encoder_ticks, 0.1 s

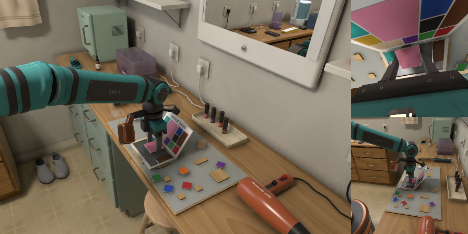R joints -29 8 104 0 68 -162, 631 315 32, 0 0 -100, 19 -98 0, 58. Base. Camera 393 -461 663, 32 78 -53, 93 -37 3
1719,2135,3236,2046,2820,206,58,0,0,2048

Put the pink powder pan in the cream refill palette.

1718,2135,3235,2046,2822,207,73,0,0,2048
